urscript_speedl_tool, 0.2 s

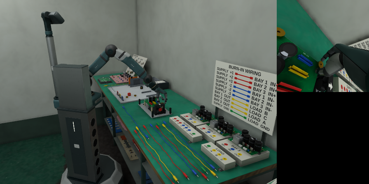R 178 648 1572, 4 98 -18, 98 0 19, 18, tips 15 24 125, 15 70 126, 7 44 74. Base. Camera 1527, -1 33 94, 100 3 0

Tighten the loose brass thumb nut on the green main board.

speedl(in_tool([0.001, 0.000, 0.005, -0.06, -0.23, -0.31]), a=5)
rq_move(206)
set_thumb([0.000, 0.000, 0.000])
set_index([0.000, 0.000, 0.000])
set_middle([0.000, 0.000, 0.000])
set_base([0.000, 0.000, 0.00])
